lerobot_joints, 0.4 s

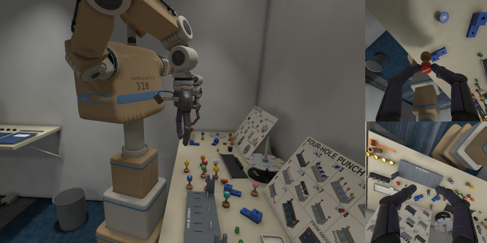R joints 130 32 -126 120 -63 22 48, 345 -249 1089, 1 0 -100, -57 82 0, 40, tips 0 -29 146, 0 28 147. L joints 79 102 -103 111 -68 6 -98, 157 514 929, -5 -20 -98, 97 -26 0, 18, tips 0 18 146, 0 -17 146. Torso joints 599. Base. Camera 525 -786 1291, -31 92 -26, 95 32 1
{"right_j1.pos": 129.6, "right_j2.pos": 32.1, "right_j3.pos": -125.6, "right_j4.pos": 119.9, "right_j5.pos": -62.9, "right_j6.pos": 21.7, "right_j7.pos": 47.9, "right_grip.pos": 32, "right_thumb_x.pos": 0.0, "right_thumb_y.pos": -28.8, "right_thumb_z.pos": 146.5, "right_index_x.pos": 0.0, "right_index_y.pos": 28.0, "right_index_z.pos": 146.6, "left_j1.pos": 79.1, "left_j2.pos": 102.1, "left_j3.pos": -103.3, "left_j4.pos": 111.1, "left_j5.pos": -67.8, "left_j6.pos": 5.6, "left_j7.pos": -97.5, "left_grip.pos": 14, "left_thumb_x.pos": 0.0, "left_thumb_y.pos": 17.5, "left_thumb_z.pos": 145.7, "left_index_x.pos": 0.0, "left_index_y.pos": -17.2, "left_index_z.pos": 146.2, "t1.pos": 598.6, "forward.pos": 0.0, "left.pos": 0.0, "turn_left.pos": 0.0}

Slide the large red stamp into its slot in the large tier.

{"right_j1.pos": 129.6, "right_j2.pos": 32.4, "right_j3.pos": -125.6, "right_j4.pos": 120.0, "right_j5.pos": -62.9, "right_j6.pos": 21.6, "right_j7.pos": 47.8, "right_grip.pos": 32, "right_thumb_x.pos": 0.0, "right_thumb_y.pos": -28.7, "right_thumb_z.pos": 146.5, "right_index_x.pos": 0.0, "right_index_y.pos": 28.4, "right_index_z.pos": 146.8, "left_j1.pos": 79.1, "left_j2.pos": 102.1, "left_j3.pos": -103.1, "left_j4.pos": 111.4, "left_j5.pos": -68.0, "left_j6.pos": 5.5, "left_j7.pos": -97.3, "left_grip.pos": 3, "left_thumb_x.pos": 0.0, "left_thumb_y.pos": 4.6, "left_thumb_z.pos": 140.7, "left_index_x.pos": 0.0, "left_index_y.pos": 2.5, "left_index_z.pos": 138.2, "t1.pos": 598.6, "forward.pos": -6.1, "left.pos": -11.3, "turn_left.pos": -8.5}
